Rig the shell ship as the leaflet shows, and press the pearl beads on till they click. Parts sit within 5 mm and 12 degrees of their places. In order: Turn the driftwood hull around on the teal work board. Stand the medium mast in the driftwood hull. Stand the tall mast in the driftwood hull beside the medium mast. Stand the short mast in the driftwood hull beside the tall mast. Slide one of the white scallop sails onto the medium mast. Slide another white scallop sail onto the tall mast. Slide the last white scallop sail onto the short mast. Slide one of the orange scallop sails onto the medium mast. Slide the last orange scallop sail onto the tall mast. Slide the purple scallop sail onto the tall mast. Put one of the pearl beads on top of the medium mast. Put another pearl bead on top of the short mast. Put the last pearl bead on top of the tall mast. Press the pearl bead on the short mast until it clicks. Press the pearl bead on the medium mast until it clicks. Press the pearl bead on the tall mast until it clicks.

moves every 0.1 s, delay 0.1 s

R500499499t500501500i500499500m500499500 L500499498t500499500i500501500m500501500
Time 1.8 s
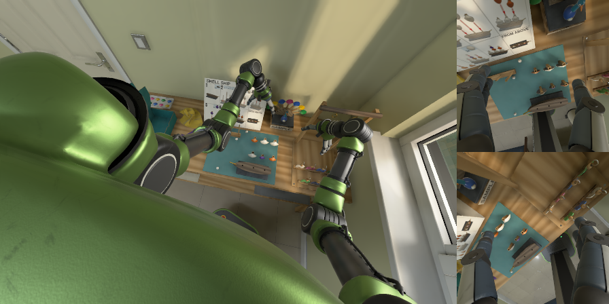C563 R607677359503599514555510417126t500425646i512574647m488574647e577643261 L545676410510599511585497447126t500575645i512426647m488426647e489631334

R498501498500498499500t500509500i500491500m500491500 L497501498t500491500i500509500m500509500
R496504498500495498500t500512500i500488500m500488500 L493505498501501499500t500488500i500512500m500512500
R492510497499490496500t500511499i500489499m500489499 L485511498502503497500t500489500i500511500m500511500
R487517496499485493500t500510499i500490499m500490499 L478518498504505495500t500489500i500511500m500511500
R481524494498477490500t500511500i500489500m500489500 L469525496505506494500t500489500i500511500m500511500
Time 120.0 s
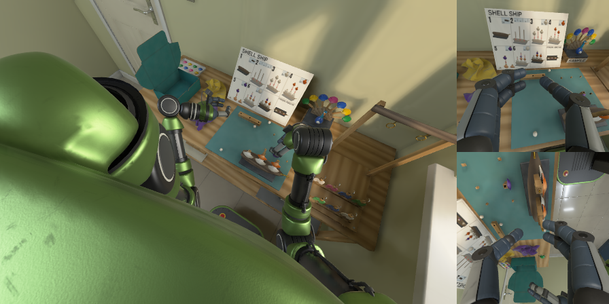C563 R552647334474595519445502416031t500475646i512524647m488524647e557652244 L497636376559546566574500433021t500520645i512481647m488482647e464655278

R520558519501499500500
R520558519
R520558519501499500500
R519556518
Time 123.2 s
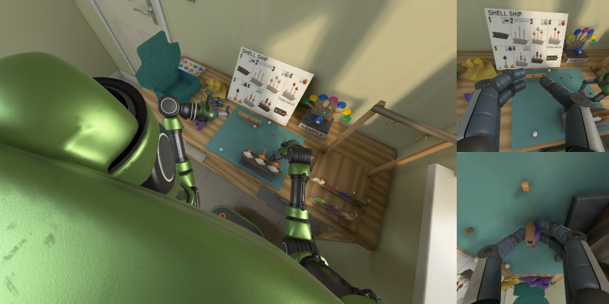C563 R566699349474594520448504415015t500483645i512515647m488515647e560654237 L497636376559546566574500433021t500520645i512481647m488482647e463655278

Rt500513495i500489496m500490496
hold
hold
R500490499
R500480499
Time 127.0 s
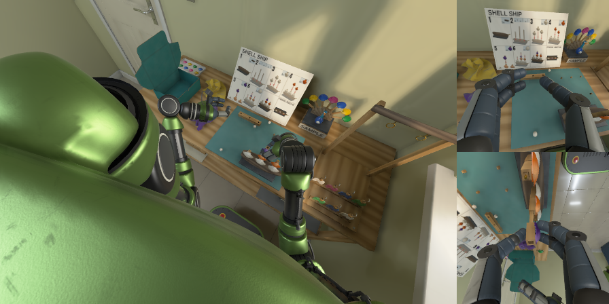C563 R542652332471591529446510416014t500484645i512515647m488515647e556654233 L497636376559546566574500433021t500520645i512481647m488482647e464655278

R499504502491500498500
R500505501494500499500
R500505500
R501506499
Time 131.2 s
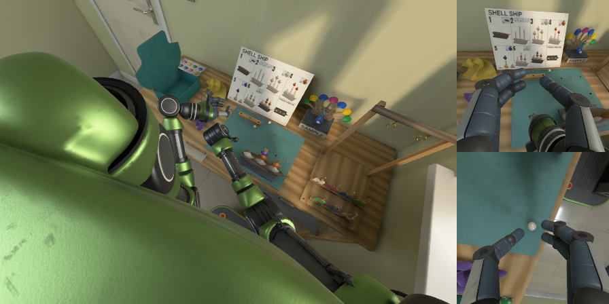C563 R493693356500600499479499402027t500477645i512522646m488521646e532640263 L497636375559546566575500433021t500520645i512481647m488482647e464655278

hold
hold
hold
R501507499
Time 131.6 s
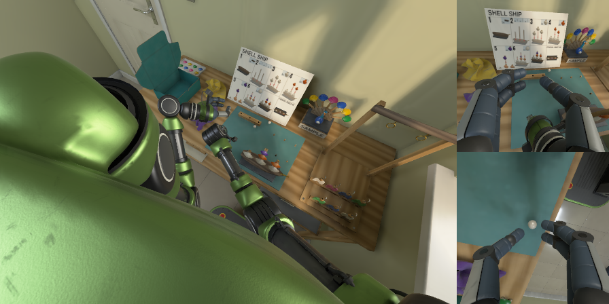C563 R492694357500600500480500402027t500477645i512522646m488521646e531639264 L497636375559546566574500433021t500520645i512481647m488482647e464655278

R501514500t500504499i500498500m500498500
R502519499t500501500i500499500m500499500
R501517499t500504499i500498499m500497499
R501511499t500499500i500500501m500501500
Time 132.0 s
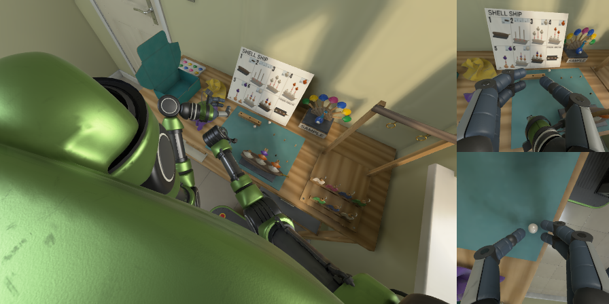C563 R492699357500600500480500402024t500479645i512521646m488520646e531639265 L497636375559546566574500433021t500520645i512481647m488482647e464655278

R500505499
Ri500500501
hold
hold
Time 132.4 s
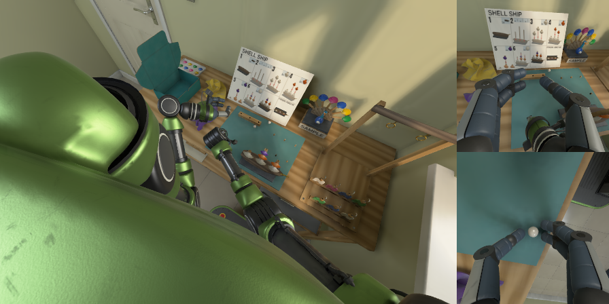C563 R492701357500600500480500402025t500479645i512521647m488520646e531639265 L497636375559546566574500433021t500520645i512481647m488482647e464655278

hold
Rt500503501i500495500m500497501
Rt500510501m500490501
Rt500504500i500494500m500495500
Rt500506500i500494500m500493500
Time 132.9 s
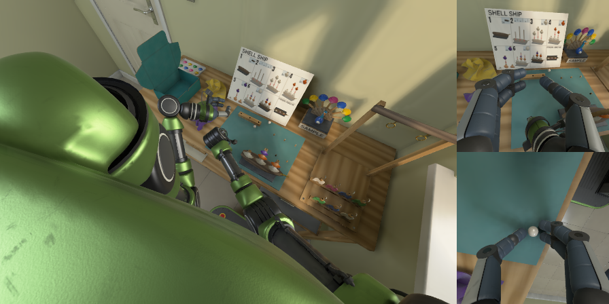C563 R492700357500600500480500402017t500483646i512517647m488517648e531639265 L497636376559546566574500433021t500520645i512481647m488482647e464655278

Rt500502500i500499500m500497499
Rt500505498i500498498m500495498
Rt500508497i500495498m500492497
Rt500509496i500493497m500492497
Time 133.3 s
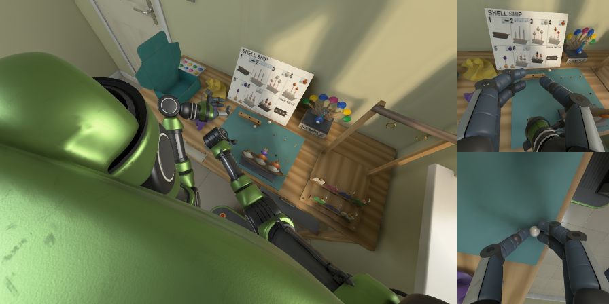C563 R492701357500600500480500402010t500487645i512514646m488513646e531639265 L497636376559546566574500433021t500520645i512481647m488482647e464655278

Ri500494498
hold
hold
R502492495
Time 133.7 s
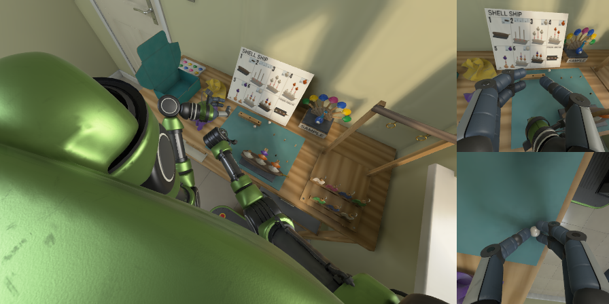C563 R492701357500600500480500402007t500489644i512513646m488512646e531639265 L497636375559546566574500433021t500520645i512481647m488482647e464655278

R505483489500501500500t500506498i500494498
R513475475501502500500
R520472462500504500500
R527471452500505500500
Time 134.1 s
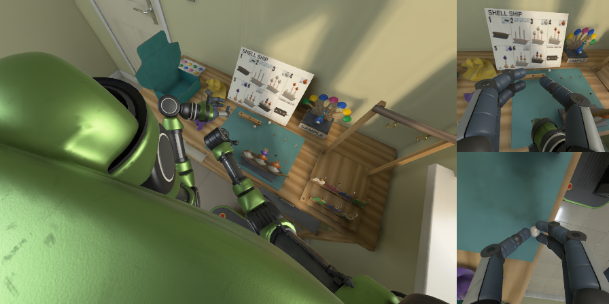C563 R495695352500600500478500402007t500488645i512513646m488512646e533642261 L497636375560546566574500433021t500520645i512481647m488482647e464655277

R531468450500506500500
R535466453500506500500
R539463458499507500500
R542461463499508500500
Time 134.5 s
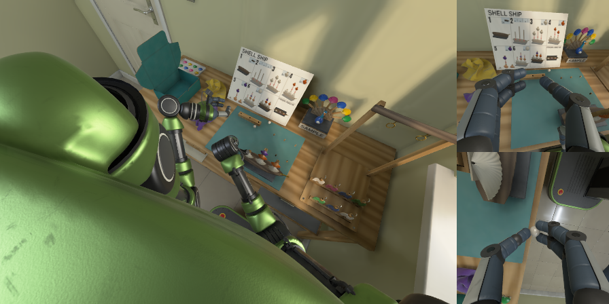C563 R505684336499600501472501404007t500488645i512513646m488512646e541650248 L497636376560546566574500433021t500520645i512481647m488482647e464655278

R544459465499508500500
R544459466499508499500
R545459467499508499500
R545461469499508499500
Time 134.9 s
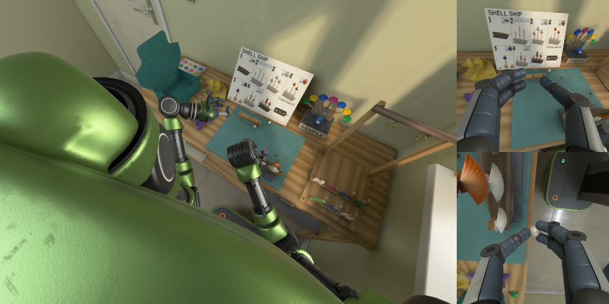C563 R521670325499600501463500407007t500488645i512513646m488512646e547653239 L497636376560546566574500433021t500520645i512481647m488482647e464655278

R547463474499508500500
R550470486500508500500
R553477498500508499500
R554485511500507499500
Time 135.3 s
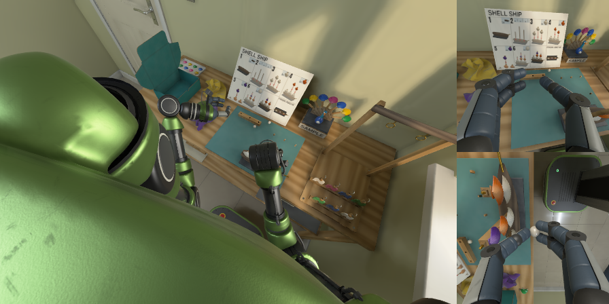C563 R537658318499600501454500411007t500488645i512513646m488512646e551654236 L497636376560546566574500433021t500520645i512481647m488482647e464655278

R551491518499506499500
R539500516
R524505511500503499500
R511506504
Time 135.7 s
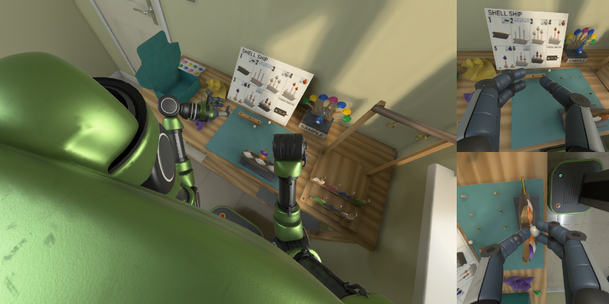C563 R553656323499600499449499414007t500488645i512513646m488512646e554653241 L497636376559546566574500433021t500520645i512481647m488482647e463655278

hold
hold
hold
R500500499
hold
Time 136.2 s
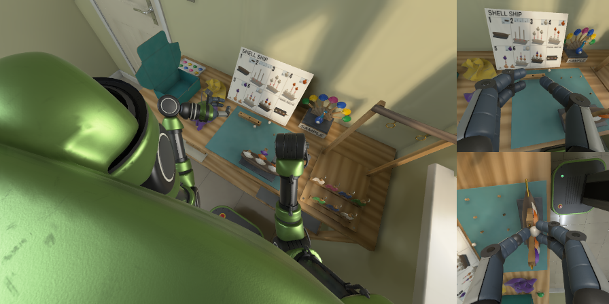C563 R555657324500600500447500415007t500488645i512513646m488512646e554653241 L497636376559546566574500433021t500520645i512481647m488482647e464655278

R502500500
R504501501
R505501503
R505501503
R504502502
